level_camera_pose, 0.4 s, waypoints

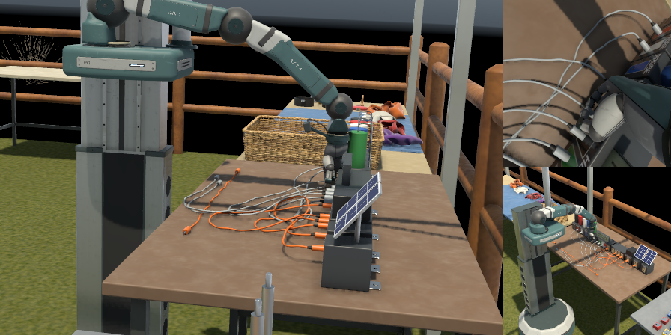R 234 474 1958, -8 80 -60, 12 60 79, 0, tips 20 36 105, 19 57 107, 7 45 62. Base. Camera 498, 1 21 98, 100 -4 0
R559618740492580440512560579000t500500500i500500500m500500500 B500500500

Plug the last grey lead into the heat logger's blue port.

R562617739504580440513559580000t502520486i505481486
